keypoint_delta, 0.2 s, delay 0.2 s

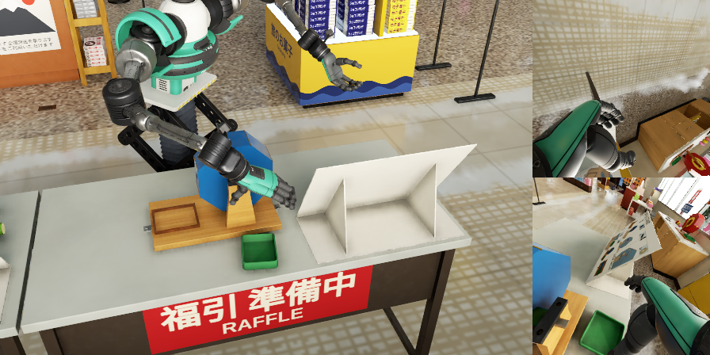R -21 786 1033, -3 98 21, 100 1 8, 96, tips 15 -24 116, 21 117 117, 4 118 118, -12 118 115, -28 115 94. L 318 773 1751, 80 -1 -61, -11 -99 -13, 55, tips 15 -12 124, 21 -82 125, 4 -82 125, -12 -83 121, -28 -85 110. Base. Camera 951, -1 57 82, 100 1 0

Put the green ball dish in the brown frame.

R491571494501500502501500500t500500501m500499500l500499500 L500500500500496499501505500t500500500i500501500m500500500r500499501l500500500
